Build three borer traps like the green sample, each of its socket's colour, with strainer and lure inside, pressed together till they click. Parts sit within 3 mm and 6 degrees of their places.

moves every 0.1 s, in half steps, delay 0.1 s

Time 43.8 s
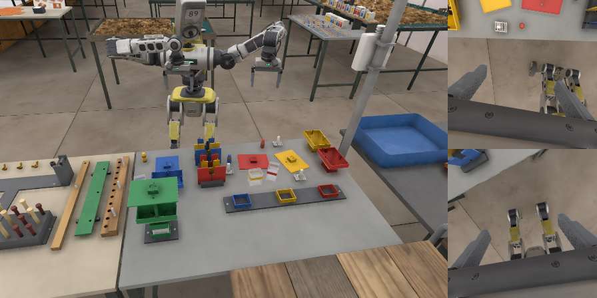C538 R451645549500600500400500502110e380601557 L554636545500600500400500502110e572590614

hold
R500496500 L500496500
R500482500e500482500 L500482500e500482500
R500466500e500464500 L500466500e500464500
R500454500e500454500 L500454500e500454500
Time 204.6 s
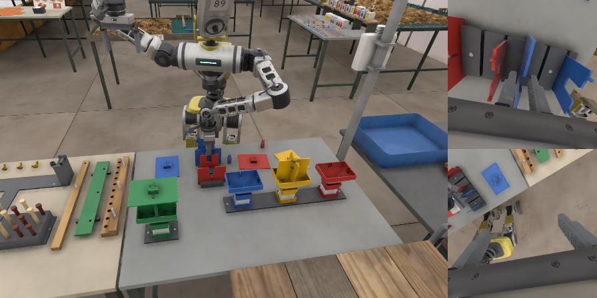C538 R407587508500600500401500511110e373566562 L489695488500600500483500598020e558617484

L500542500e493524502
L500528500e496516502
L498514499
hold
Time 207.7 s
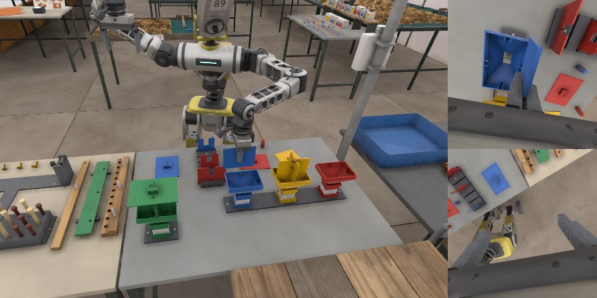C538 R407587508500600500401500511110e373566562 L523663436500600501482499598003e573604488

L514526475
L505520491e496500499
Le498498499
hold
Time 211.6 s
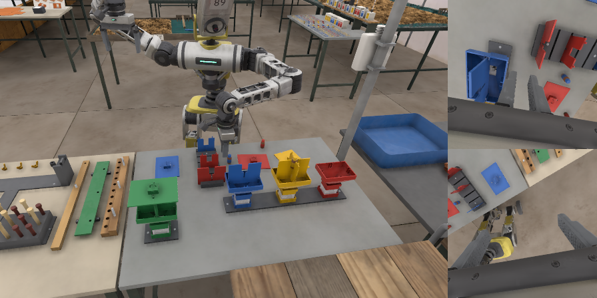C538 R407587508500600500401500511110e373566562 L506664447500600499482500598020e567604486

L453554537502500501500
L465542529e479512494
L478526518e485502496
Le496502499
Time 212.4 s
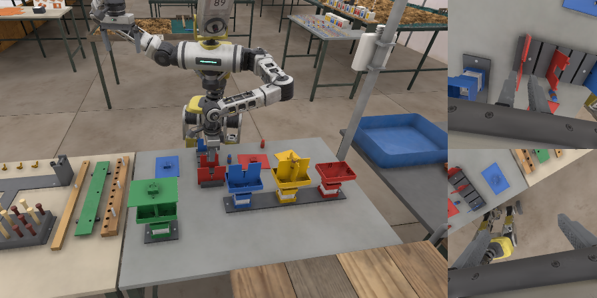C538 R407587508500600500401500511110e373566562 L495677457499600500482500598020e561609484

L502536504
L500546503500500497500
L500546500
L500554500
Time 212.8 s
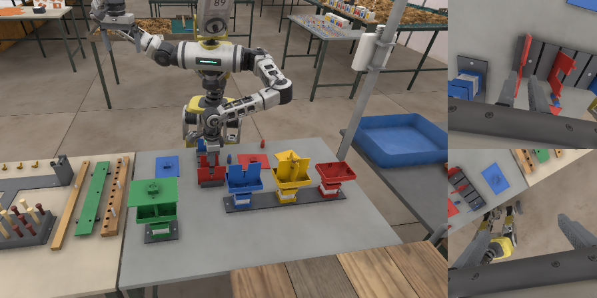C538 R407587508500600500401500511110e373566562 L495684457500600500482500598020e560613484

L500564500
L500566500
L500560500
L500548500
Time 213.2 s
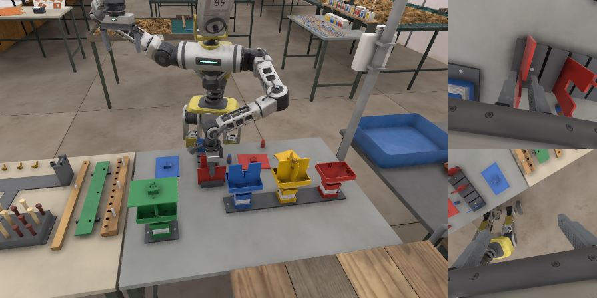C538 R407587508500600500401500511110e373566562 L495698457500600500482500598020e558620484

L500534500e493512502
L500516500
L500504500
hold
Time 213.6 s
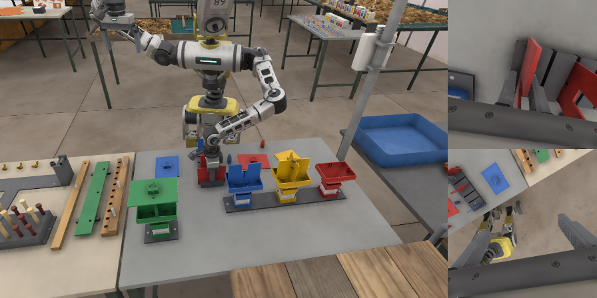C538 R407587508500600500401500511110e372565562 L495704457500600500482500598020e556623485

hold
L500500500499500502480
hold
hold
L500500500
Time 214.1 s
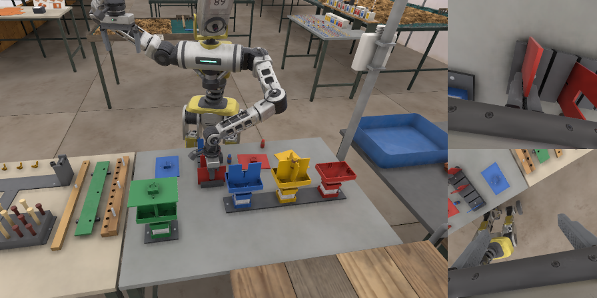C538 R407587508500600500401500511110e372566562 L495704457500600499482501598003e557623485

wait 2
L500476500
L500452500
L500428500502500501500
L506414499
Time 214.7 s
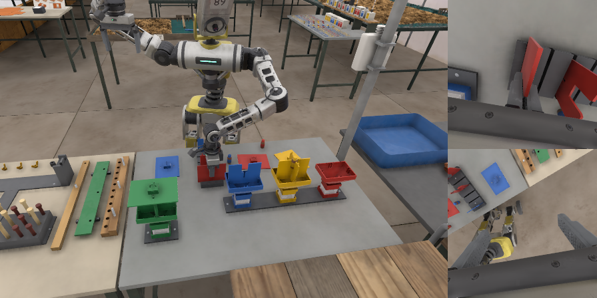C538 R407587508500600500401500511110e372566562 L495699457500600499482501598003e558621485

L520412498e527448501
L540420498
L564428496
L579434493
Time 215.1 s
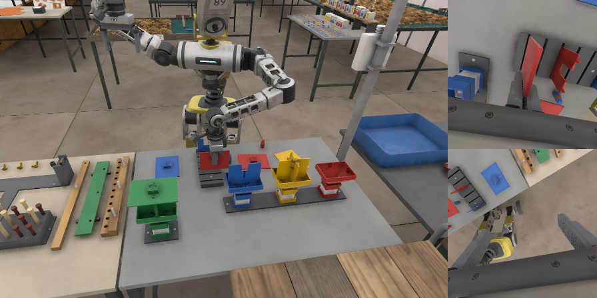C538 R407587508500600500401500511110e373566562 L499681457499600500482500598003e565611485

L587438492500502500500
L592442493
L592442493
L592442493e561474542
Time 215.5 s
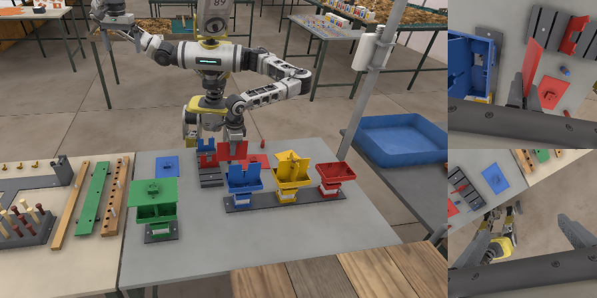C538 R407587508500600500401500511110e373566562 L518667455499600500483500599003e580605492

L592444493e554476542
L592444493e550478544
L595444492
L595446492
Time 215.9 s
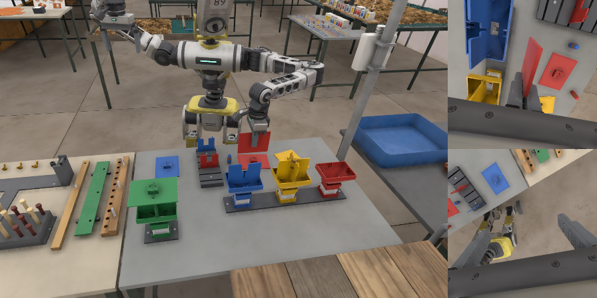C538 R407587508500600500401500511110e372566562 L538654453499600500483500599003e593600501

L597454492
L601462490
L606472491
L606482491
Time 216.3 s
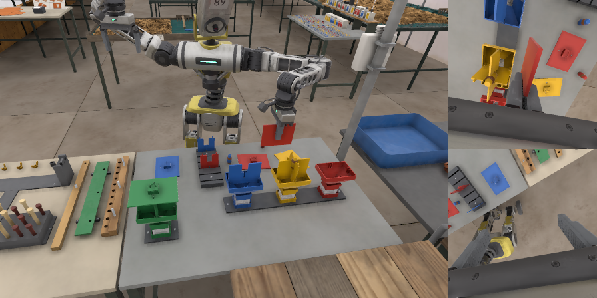C538 R407587508500600500401500511110e373566562 L559644451499600500483500599003e601599510

L607492492e523500533
L609498490e518500526
L609504490e514504524
L607508492
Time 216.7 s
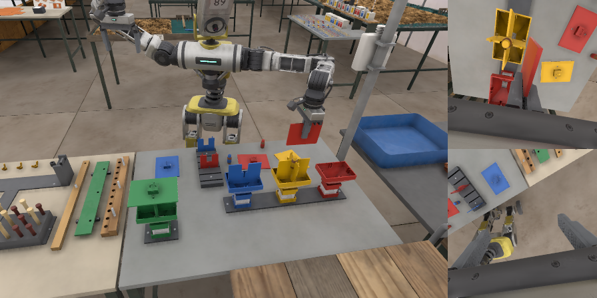C538 R407587508500600500401500511110e373566562 L583641449499600500483500599003e606599517

L603518491
L597532492
L585554492
L572574492
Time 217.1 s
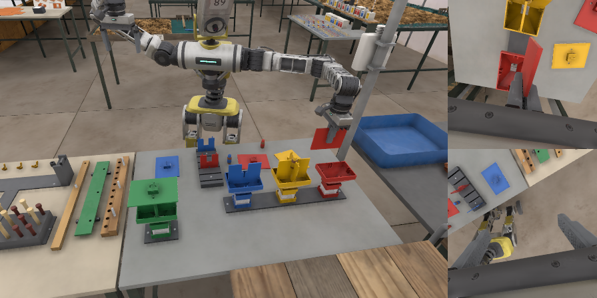C538 R407587508500600500401500511110e373566562 L606645448499600500483499599003e608601519

L556582493
L542578495
L525564497
L511544499
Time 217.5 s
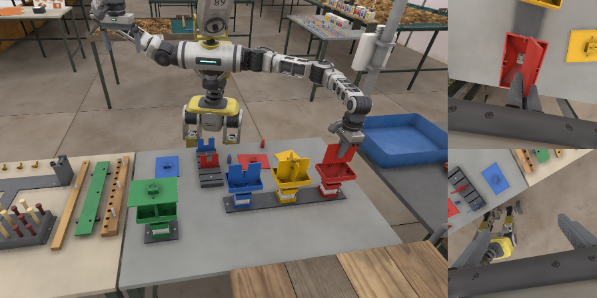C538 R407587508500600500401500511110e373566562 L619662446499600500483499599003e607606517

L503522500
hold
hold
hold
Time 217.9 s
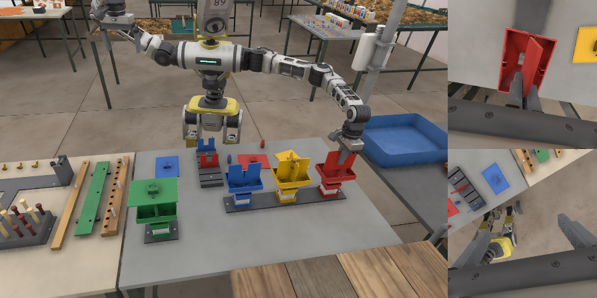C538 R407587508500600500401500511110e373566562 L620668446499600500483500599003e607608517

hold
L499498502
L498500506
L499504504e504494505
L500510500
L498518499
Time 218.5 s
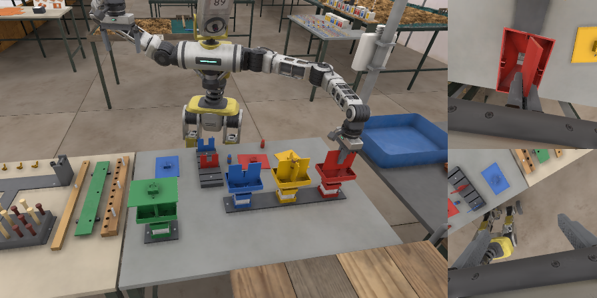C538 R407587508500600500401500511110e372565562 L620668447499600500483500599003e607608518

L500524500
L502520501
L500516500
hold
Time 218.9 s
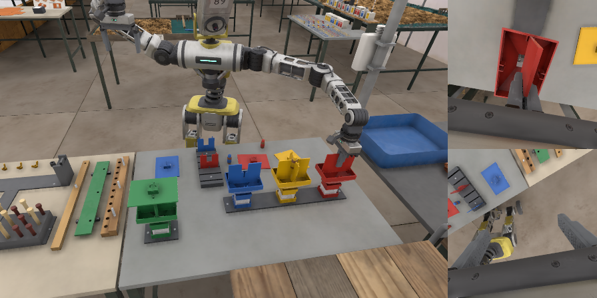C538 R407587508500600500401500511110e372565562 L620673447499600500483500599003e607609517

L500502500
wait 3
L500500500500500500540
L500498500500500500540
L500498500500500500540
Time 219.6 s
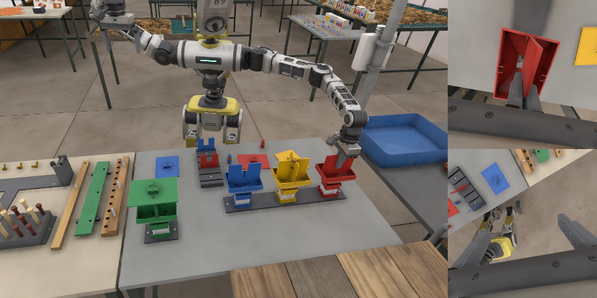C538 R407587508500600500401500511110e372565562 L620674447499600500483500599003e607609517

L500498500500500500540
L500500500500500500540
L500500500500500500540
L500500500500500500540
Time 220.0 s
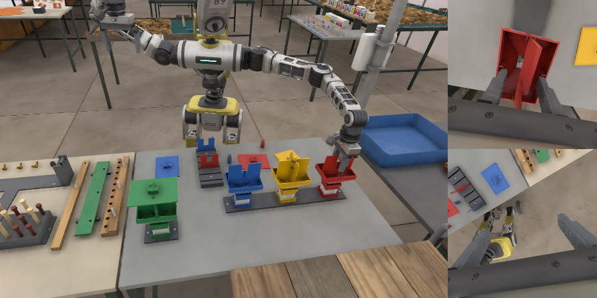C538 R407587508500600500401500511110e372565562 L620674447499600500483500599064e607609517

L500500500500500500521
hold
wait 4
L499498502
L496492502
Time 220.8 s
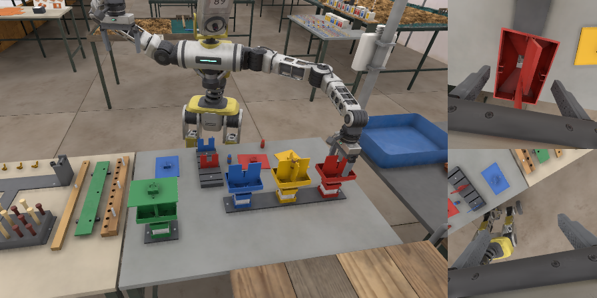C538 R407587508500600500401500511110e372565562 L620674447499600500483500599101e607609517

L492472504500502497500
L485452506500506497500
L470432512500510500500
L457422520500514500500
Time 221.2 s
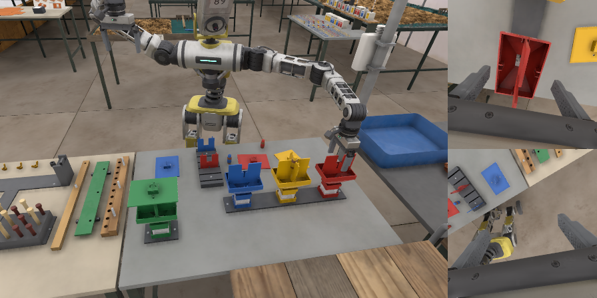C538 R407587508500600500401500511110e372565562 L617666448500600500486500599101e608608519

L438428528500520500500
L425444535502526501500
L413464541502530501500
L404480542502532501500
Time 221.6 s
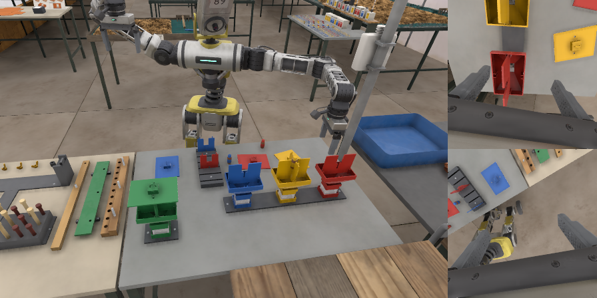C538 R407587508500600500401500511110e372565562 L603652454500600500502500600101e611605525

L400490544502532501500
L402494545502532501500e501494508
L402500545502534501500e500494503
L400506544502534501500e496496492
